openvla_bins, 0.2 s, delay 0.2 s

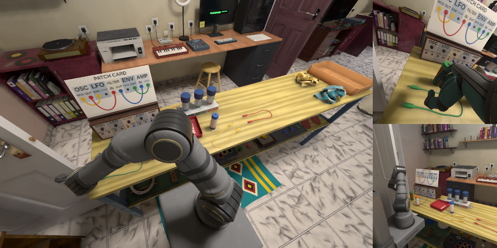R -367 181 589, -37 57 73, 7 -77 63, 11, tips 14 23 90, 14 57 91, 6 36 62. Base. Camera 668, 0 -64 -77

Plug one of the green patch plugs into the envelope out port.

122 129 142 129 121 118 35 128 128 128 128 128 128 128 128 128 128 128 128
